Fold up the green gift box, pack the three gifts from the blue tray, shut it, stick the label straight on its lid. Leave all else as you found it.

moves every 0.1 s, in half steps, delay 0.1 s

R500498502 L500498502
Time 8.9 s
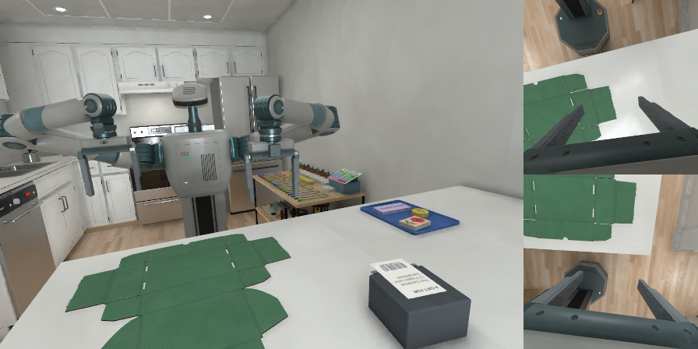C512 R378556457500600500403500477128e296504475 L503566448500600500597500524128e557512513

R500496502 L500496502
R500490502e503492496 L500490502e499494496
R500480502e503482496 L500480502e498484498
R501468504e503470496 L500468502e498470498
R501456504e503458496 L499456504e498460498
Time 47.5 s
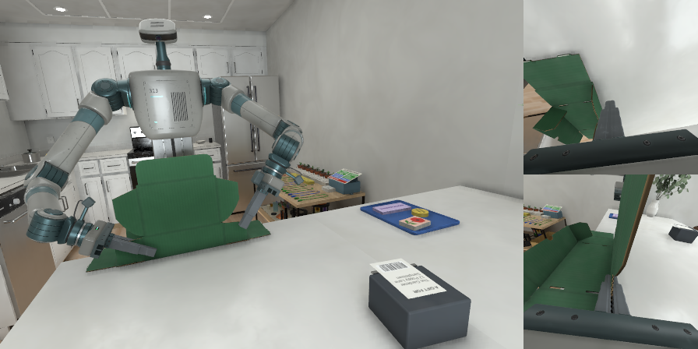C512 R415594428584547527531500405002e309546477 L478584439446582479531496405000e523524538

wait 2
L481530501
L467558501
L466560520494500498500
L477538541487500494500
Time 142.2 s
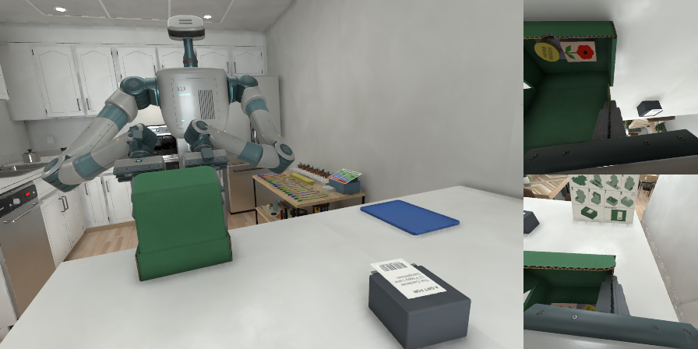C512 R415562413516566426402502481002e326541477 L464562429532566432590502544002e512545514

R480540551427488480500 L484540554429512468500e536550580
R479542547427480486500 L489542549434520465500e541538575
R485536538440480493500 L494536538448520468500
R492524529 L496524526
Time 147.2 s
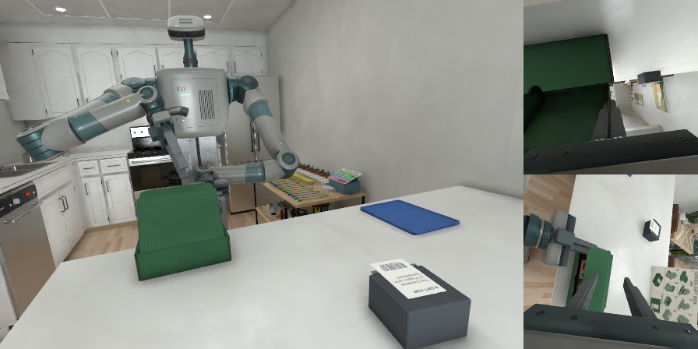C512 R441541442542580457527444421060e333512455 L461570439532520407594501533002e519555530

R524544513
R508530508
hold
hold
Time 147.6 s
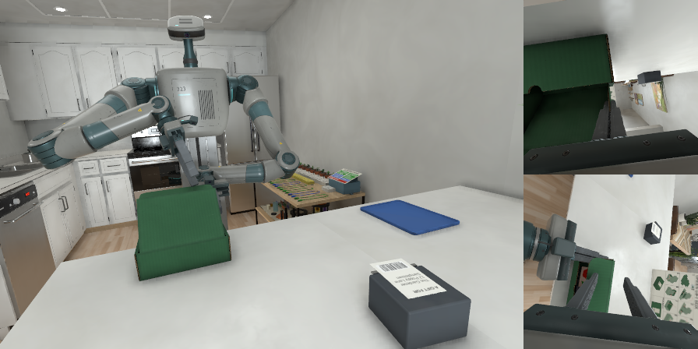C512 R445548444542579456526443422060e339518456 L461570439532520407594501533002e519555530

hold
hold
L503498503500500500532
hold
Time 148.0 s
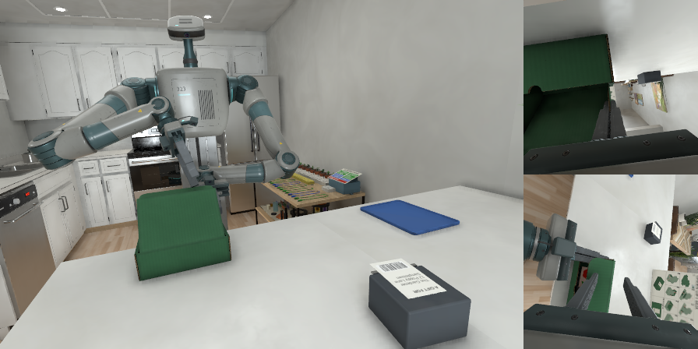C512 R446548444542579456526443422060e339519456 L461570439532519407594501533002e519555530

L502498502
hold
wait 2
L498496508
L492492529
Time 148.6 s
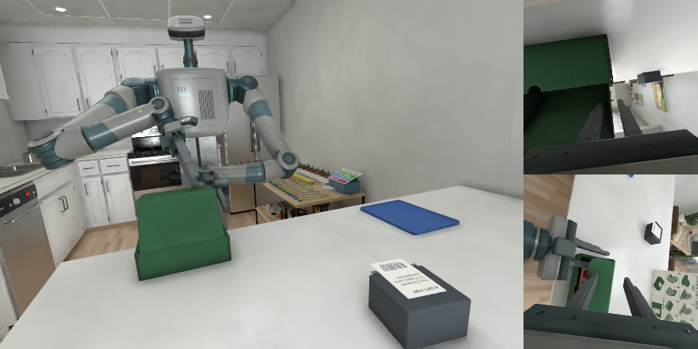C512 R446548444542579456526443422060e339519456 L462570439532520407594501533034e519555531

L484488552
L478484571e496514520
L474482578500502498500e492518525
L474480580e489524532
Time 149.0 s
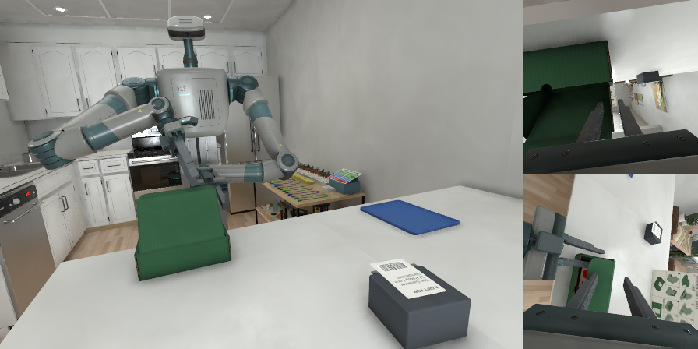C512 R446548444542579456526443422060e339519456 L459569446532520407594501533034e519557533

L483482576503506497500
L514482565513526487500
L552482553522546474500e649432529
L583482543531564464500
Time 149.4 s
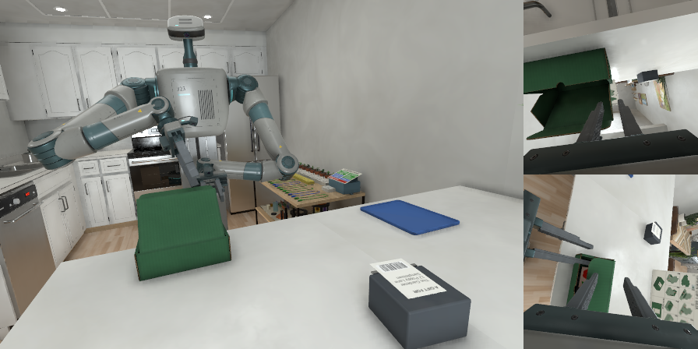C512 R446548444542579456526443422060e339519456 L458566457526522406596496526034e520559538

L595484535535572461500
L592492512537578461500
L581502485536580465500e689286528
L566516441533578471500e645288504
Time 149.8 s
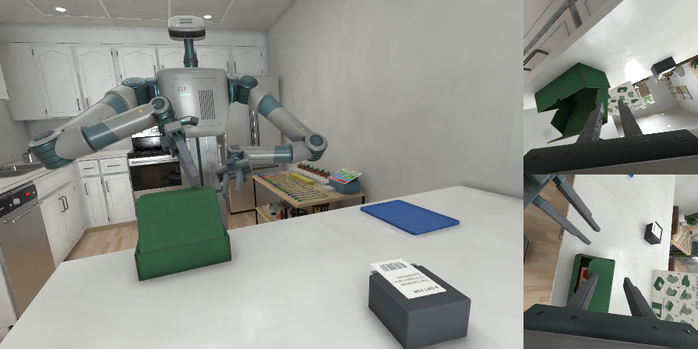C512 R446548444542579456526443422060e338519456 L471565460497536407596475487034e551540542

L556528406532574476500e598300475
L547536381531572482500e554314442
L543536372530570486500e516320409
L541532370527568488500e481310375
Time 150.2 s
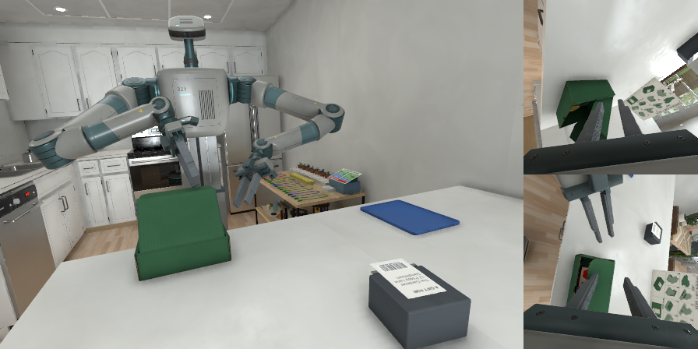C512 R446548444542579456526443422060e339519456 L478571447469553421579468447034e569511540

L543528370525564487500
L542524374523560487500
L543520380521556486500
L527516389520550486500e343394338
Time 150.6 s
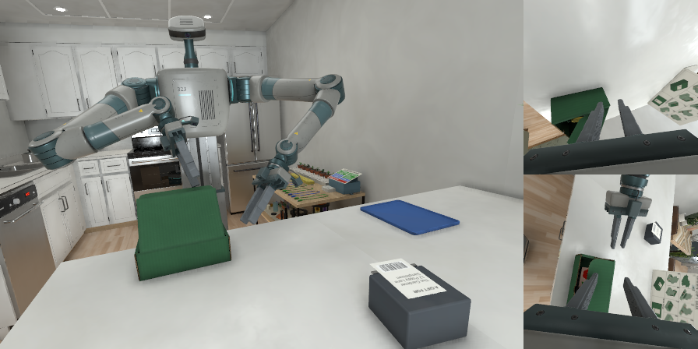C512 R446548444542579456526443422060e339519456 L483577428448564444553473420034e564484520

L493514404515542487500e353456369
Re496500501 L453518424512530490500e374504402
L422522446508518493500e401532431
L404522460e421542450
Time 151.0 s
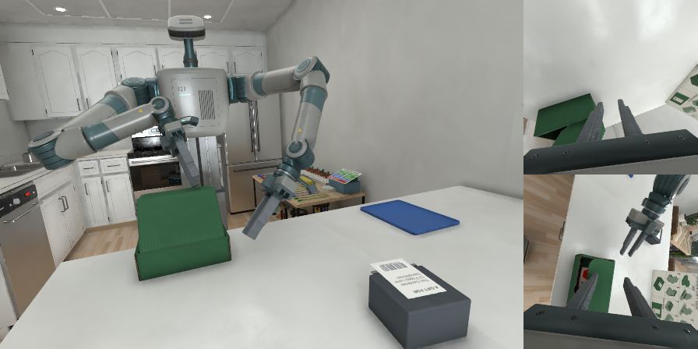C512 R446548444542579456526443422060e339519456 L483580413442571461533477409034e542472500

L396518469
L402514480
L418514498
L443508510
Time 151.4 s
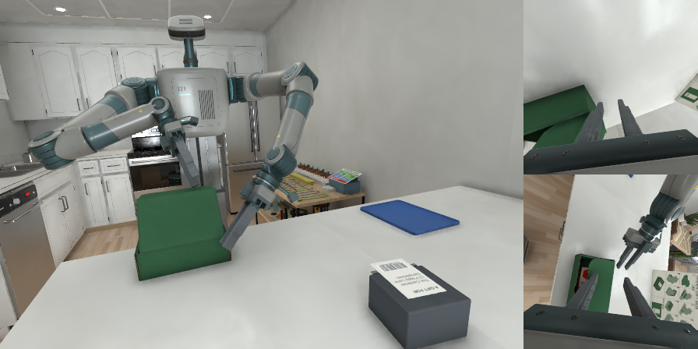C512 R446548444542579456526443422060e339519456 L467583408441572463531478407034e531477493

L466504513
hold
hold
hold
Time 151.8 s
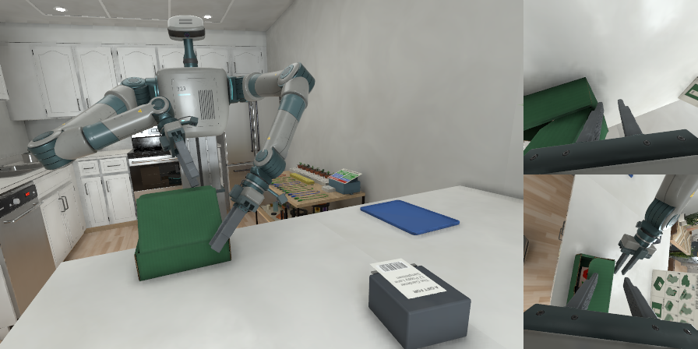C512 R446548444542579456526443422060e338519456 L462584409442572463531478408034e528477491

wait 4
L501496504
hold
hold
hold
R500518502 L500498502
R500538500502500500500
R500556500504500501500 L497498503
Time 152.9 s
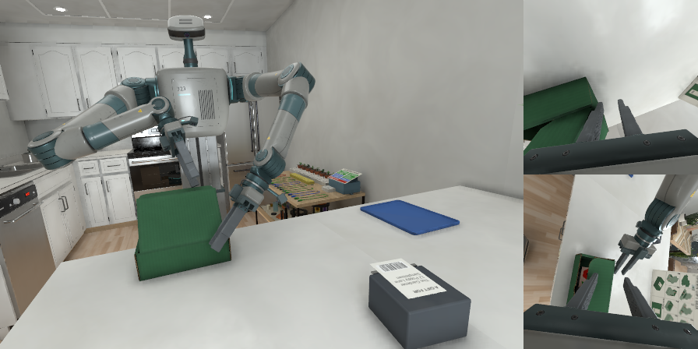C512 R446548444542579456526443422060e338519456 L462584409442572463531477408034e528477491

R500564502507500504500
R500566500509500504500
R500566500511500505500 L500498502
R501562496511500505500
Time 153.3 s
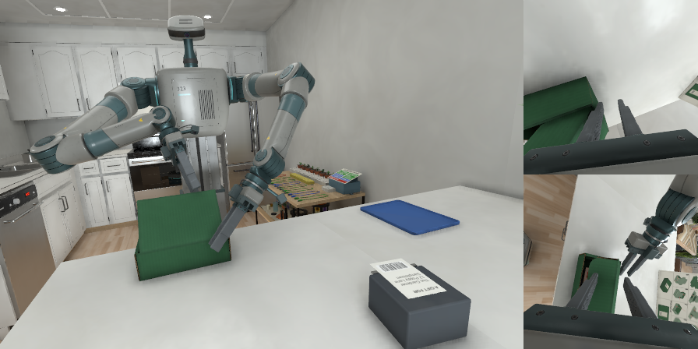C512 R446557444541581459527446420060e337523459 L461584409442572463531477408034e528477491

R501558494513500505500
R503554495513500505500
R503550497513500505500
R500550500511500505500
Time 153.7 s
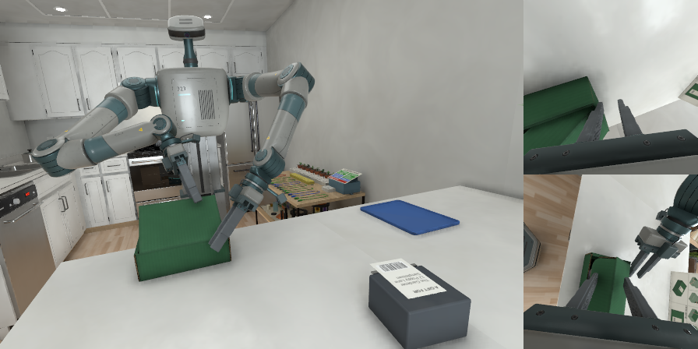C512 R446566443540585465528452417060e337525460 L461584409442572463531477408034e528477491

R499548504511500505500
R499536506
hold
hold
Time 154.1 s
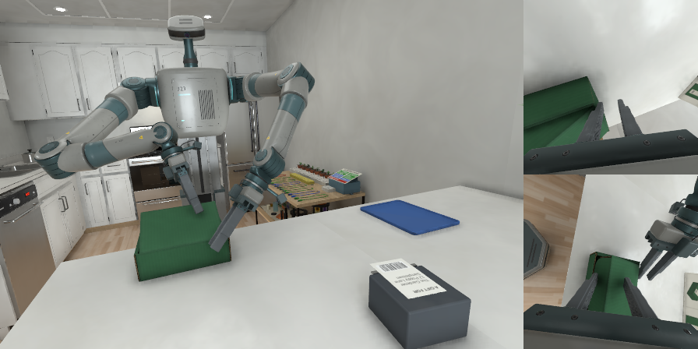C512 R446574443538588471529459414060e337527462 L461584409442572463531478408034e528477491

hold
hold
hold
R499508506511500505500
R495516513526500510500
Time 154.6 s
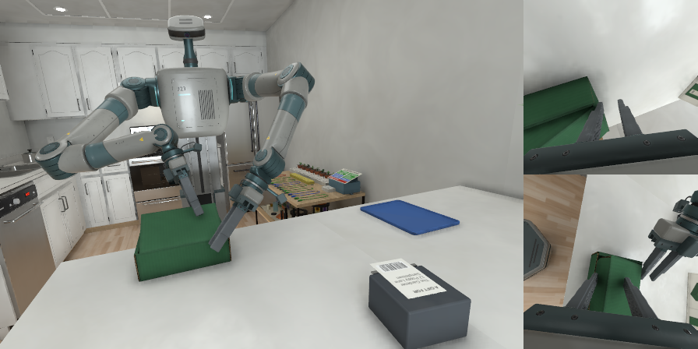C512 R446575444537588472529460413060e337528462 L461584409442572463531477408034e528477491

R494520517538500515497
R494520517546500516500 L504496501
R497516514549500517500 L525484499
R498514510549502517500 L548470496
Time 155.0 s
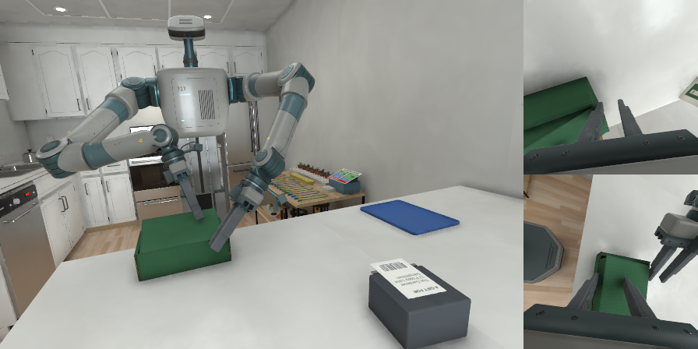C512 R445578445532594486531475408058e339526460 L461584409442572463531478408034e528477491

R499514506549500519500 L570458497
R501516506547500517500 L580452499e542478522
R501510504534500512503e542488485 L585446515e554470533
R502502502 L587440532e567466541
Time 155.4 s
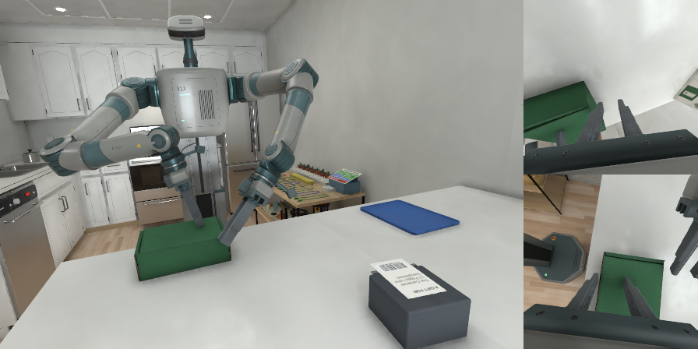C512 R444580446523597511532503405058e346524457 L470580408442572463531477408034e533474493

R500476502 L588434548e578458554
R492452498 L587432560e582450565
R468434487494500499500 L586430566e581452569
R438432474488500497500 L580432565e575456570
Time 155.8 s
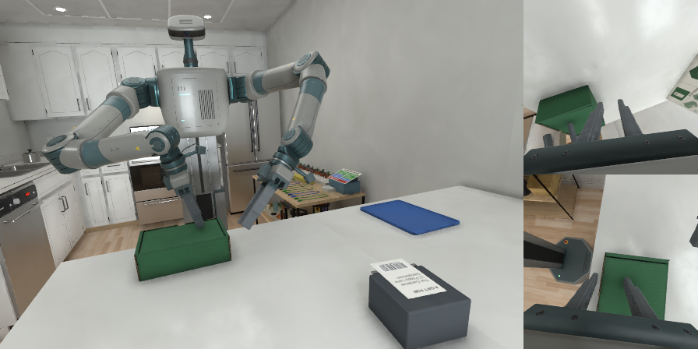C512 R444579446521596519532512406061e348522455 L483571413442572463531477408034e544466501

R414438462485500495500 L559450550e552468553
R399442457483500494500 Le526484528
R394444454483500494500
R392444451481500494500
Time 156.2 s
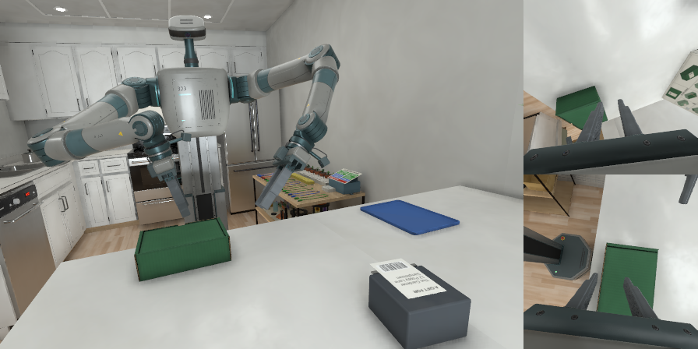C512 R434569442523597513532505405061e337516455 L494562422442572462531477408034e554460510

R394446454481500494500 L500498502
R399448457483500494500
R426460471
R456476484492500498500
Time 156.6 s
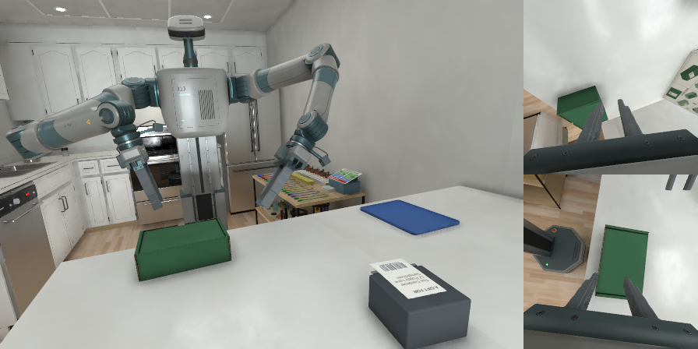C512 R418561434526596503532494405061e321510459 L494562422442572463531478408034e555460511

hold
hold
R500498500500500500500
hold
